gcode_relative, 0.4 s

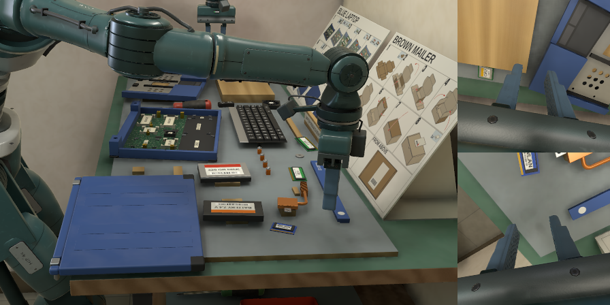R 504 -557 88, 1 0 -100, 53 85 0, 40. L 597 374 134, 0 0 -100, -97 26 0, 30. Base. Camera 58 -1324 506, 31 88 -37, 95 -32 3

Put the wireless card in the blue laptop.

T1 G91 G1 X-52.1 Y42.1 Z-8.7 A0.1 B0.0 C-2.8 S40.3
